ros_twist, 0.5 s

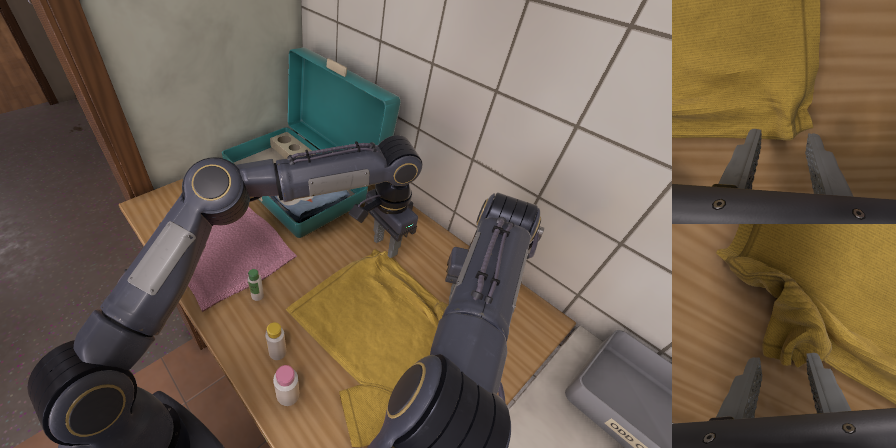R 650 -40 62, 3 2 -100, -55 83 0, 40. L 638 164 55, 3 -1 -100, 14 99 0, 40. Base. Camera 182 -180 670, 47 53 -71, 77 -64 3

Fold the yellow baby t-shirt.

right_twist: {linear: {x: -0.002, y: -0.001, z: 0.014}, angular: {x: -0.01, y: 0.01, z: 0.57}}
right_gripper: {position: 0.040}
left_twist: {linear: {x: -0.003, y: 0.001, z: 0.015}, angular: {x: 0.01, y: 0.01, z: -0.61}}
left_gripper: {position: 0.040}
cmd_vel: {linear: {x: 0.000, y: 0.000}, angular: {z: 0.000}}
